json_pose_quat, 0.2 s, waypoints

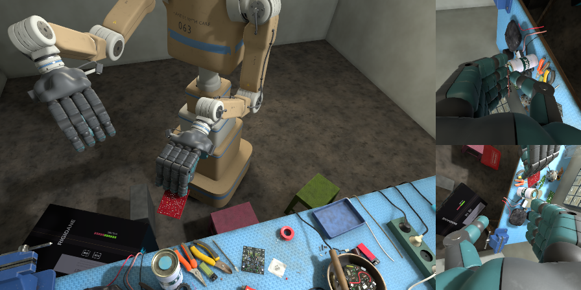R 705 24 371, 18 51 -84, 34 77 54, 92, tips 0 -60 180, 43 58 183, 14 58 183, -14 58 183, -43 58 183. L 661 263 231, 91 7 -40, -41 13 -90, 2, tips 0 17 180, 43 -12 184, 14 -12 184, -14 -12 184, -43 -12 184. Camera 985 569 914, -58 -30 -76, -48 87 3
{"right": {"position": [0.705, 0.024, 0.371], "rotation": [0.037, 0.192, 0.940, 0.281], "gripper": 0.092, "thumb": [0.000, -0.060, 0.180], "index": [0.043, 0.058, 0.183], "middle": [0.014, 0.058, 0.183], "ring": [-0.014, 0.058, 0.183], "little": [-0.043, 0.058, 0.183]}, "left": {"position": [0.661, 0.263, 0.231], "rotation": [0.428, -0.567, 0.617, -0.339], "gripper": 0.002, "thumb": [0.000, 0.017, 0.180], "index": [0.043, -0.012, 0.184], "middle": [0.014, -0.012, 0.184], "ring": [-0.014, -0.012, 0.184], "little": [-0.043, -0.012, 0.184]}}

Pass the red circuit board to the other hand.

{"right": {"position": [0.705, 0.021, 0.369], "rotation": [0.028, 0.214, 0.931, 0.295], "gripper": 0.094, "thumb": [0.000, -0.061, 0.181], "index": [0.043, 0.058, 0.184], "middle": [0.014, 0.058, 0.184], "ring": [-0.014, 0.058, 0.184], "little": [-0.043, 0.058, 0.184]}, "left": {"position": [0.659, 0.231, 0.248], "rotation": [0.413, -0.504, 0.672, -0.352], "gripper": 0.000, "thumb": [0.000, 0.009, 0.177], "index": [0.043, -0.008, 0.182], "middle": [0.014, -0.008, 0.182], "ring": [-0.014, -0.008, 0.182], "little": [-0.043, -0.008, 0.182]}}
